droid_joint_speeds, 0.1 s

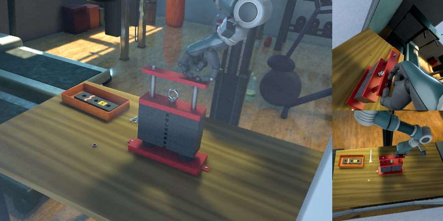R joints 92 4 -112 86 -89 105 -5, 477 16 1077, -1 0 -100, -6 -100 0, 12, tips 17 28 106, 17 66 108, 6 44 74, -10 40 66, -21 39 60. Torso joints 885. Base. Camera 1184 241 1395, -80 -35 -49, -44 90 7

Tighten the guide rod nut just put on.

[0.35, 0.20, -0.38, 0.93, -0.93, -0.68, -1.27, 0.88, 0.000, 0.000, 0.000, 0.000, 0.000, 0.000, 0.000, 0.000, 0.000, 0.000, 0.000, 0.000, 0.000, 0.000, 0.000, 0.001, 0.000, 0.000, 0.00]
